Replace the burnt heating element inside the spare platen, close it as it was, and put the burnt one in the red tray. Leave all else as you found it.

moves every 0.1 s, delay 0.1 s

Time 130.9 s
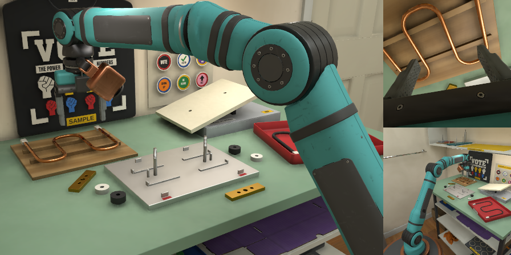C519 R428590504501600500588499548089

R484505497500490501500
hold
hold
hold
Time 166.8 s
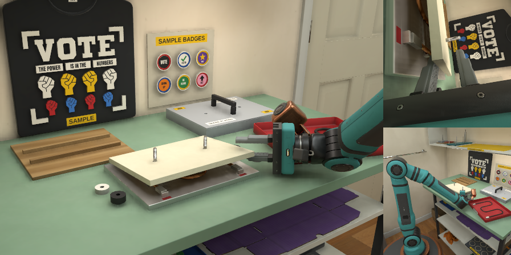C519 R526595482402508520492400502050

R503498498
R519497495
R536494492501500499500
R542482494504499497500
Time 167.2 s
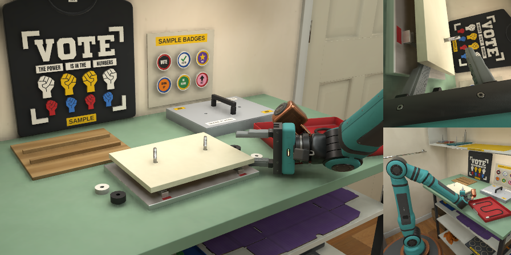C519 R528595481402508519492400502056

R536470499506497493500
R524468507506493488500
R514474515505489483480
R508484523503486480500
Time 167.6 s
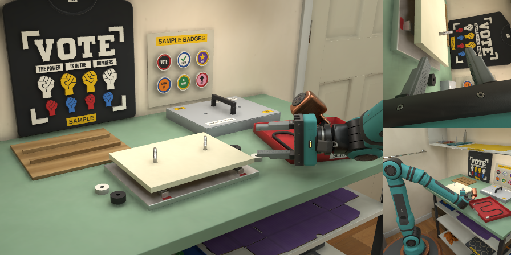C519 R539588481402514516485401496056

R503491528502485479500
R500495532502485478500
R498497534502485478500
R497498538502486478500
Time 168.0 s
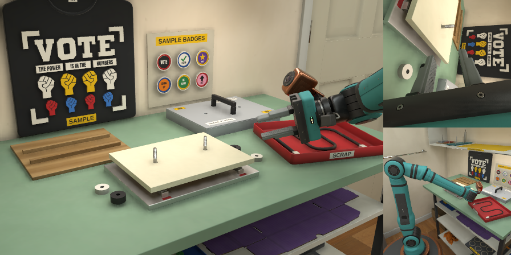C519 R540585490406535502465407490036

R496498540503486478500
R495498543504487477500
R494498544504487477500
R493498547505488477500
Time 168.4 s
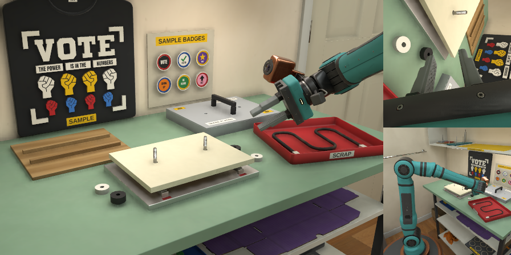C519 R539585503418556490446418481036

R492498549505488477500
R492498553506489477500
R491497555507489477500
R491497558508490477500
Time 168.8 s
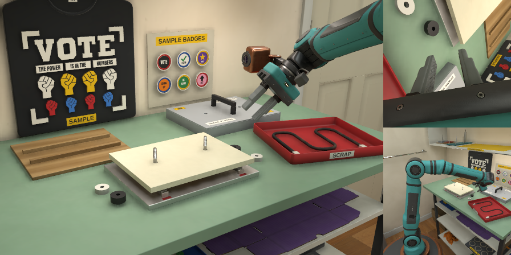C519 R536585518436575484431435469036

R489496560509490477500
R489496562510491476500
R488496565510492476500
R487496568511493476500
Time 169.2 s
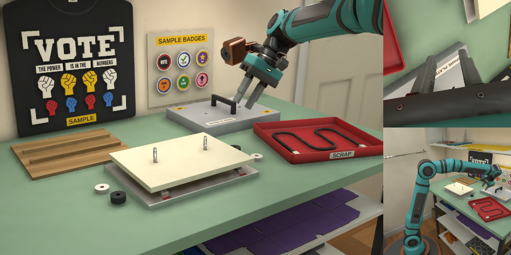C519 R533584537458590485422456456036

R486497570511494477500
R485499572511495477500
R484503570511496478500
R486511559509497480500
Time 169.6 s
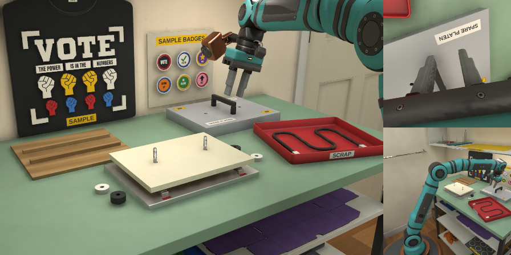C519 R529583558482598494417482447036

R488517544506498484500
R492515526
R495509512501499495500
hold
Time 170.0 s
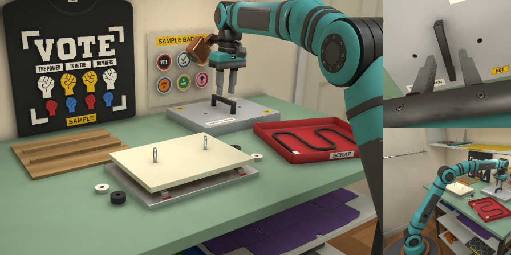C519 R526588572499600499417499445036

hold
hold
R500510500
R500520500501500500500
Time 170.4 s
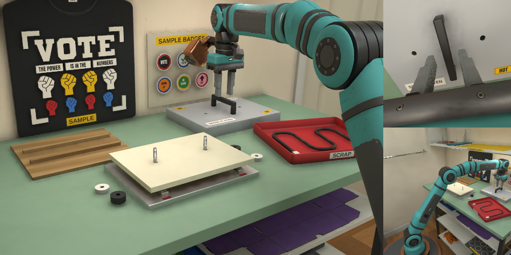C519 R525589573500600500417499444036

R500527500
R500527499
R500521498
R500516498
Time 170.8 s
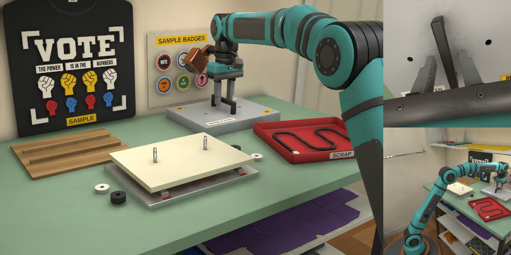C519 R526597573500600500417500444036

R500509499
R500504499
hold
hold
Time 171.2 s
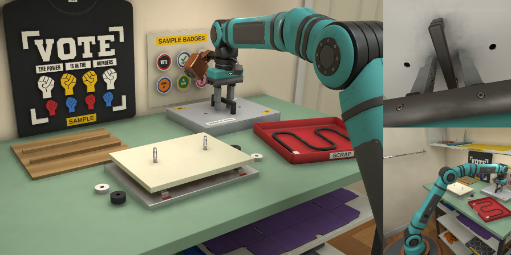C519 R526600573500600500417500444036

R500499499500500499464
hold
hold
hold
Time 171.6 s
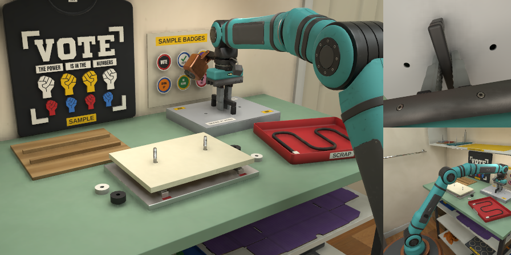C519 R526600573500600500417500444014

hold
R500499498500500500500
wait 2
R496484488
R492469475
R486458458
R482454444
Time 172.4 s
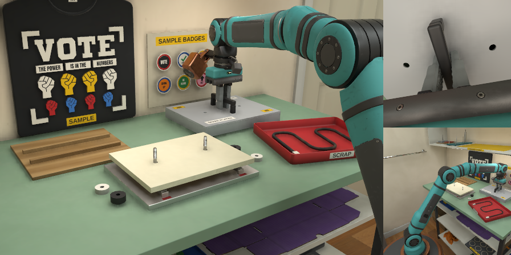C519 R524595568500600500417500444014

R479458435
R477464431
R477468428
R477472426
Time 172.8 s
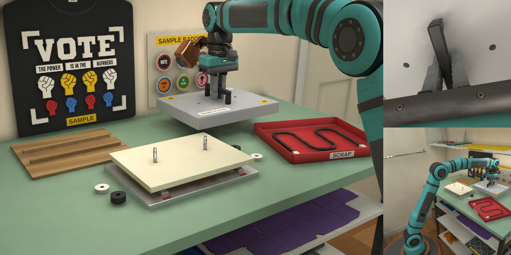C519 R517584548500600500417500444014

R476477425
R476480425
R475484424
R476487424
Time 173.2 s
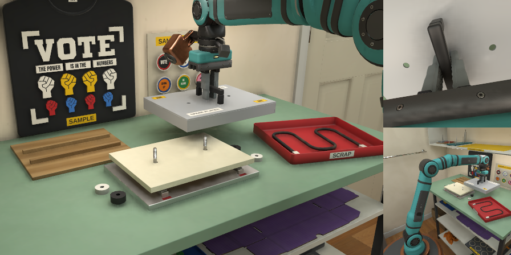C519 R510579526500600500417500444014

R476490423
R476492423
R476494423
R476497424
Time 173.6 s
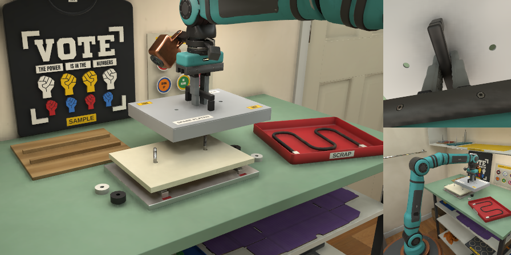C519 R503577503500600500417501444014

R476503425
R477510429
R482520442
R487527459
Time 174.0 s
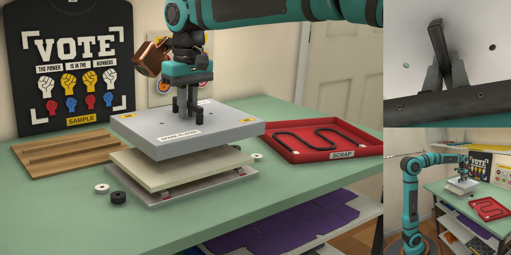C519 R496580481500600501417501444014

R493523477
hold
hold
R501498498
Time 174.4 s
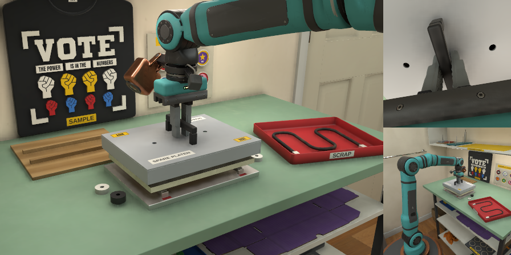C519 R494587476500600500417500444014

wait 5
R501496500
hold
hold
R502498499
R502501499
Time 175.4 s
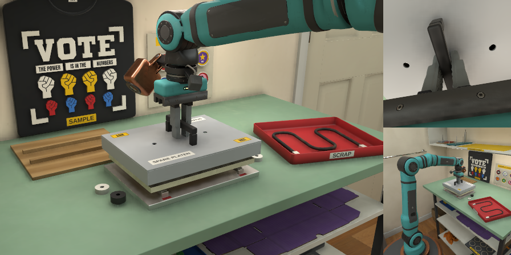C519 R494587476500600500417500444014

R502505499
R501508500
R501506500
R501503500
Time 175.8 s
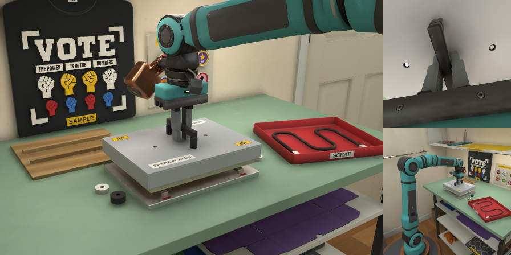C519 R494589476500600500417500444014

R501499499
hold
hold
R501508499
R501517499
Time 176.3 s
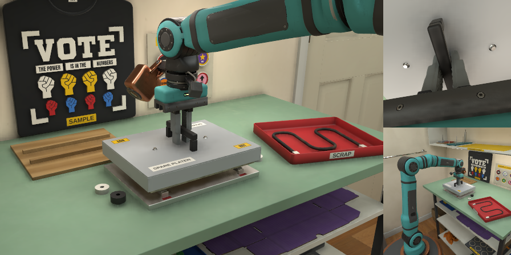C519 R494590475500600500417500444014

R501520499
R501515500
hold
hold
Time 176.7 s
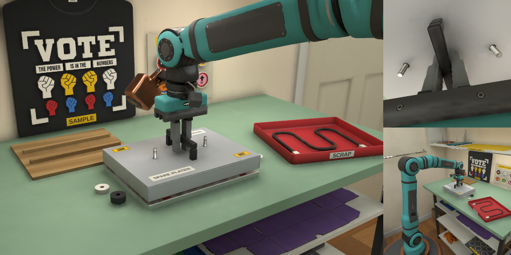C519 R494596475500600500417500444014

hold
hold
R500499500501500500522
hold
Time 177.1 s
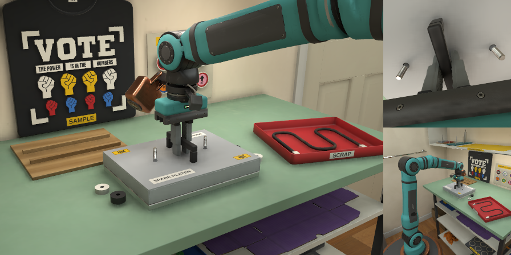C519 R494597475500600500417500444014

hold
R501500499
R501491499
R501473499
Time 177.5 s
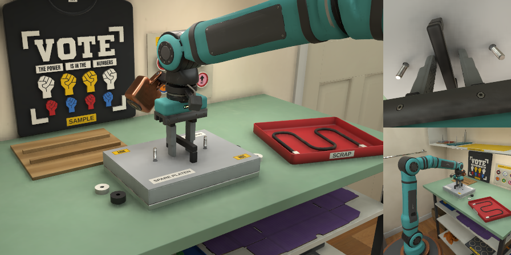C519 R494597475500600501417501444036

R498456498500499501500
R493444495500498501500
R483450489500494500508
R469467481500487500500
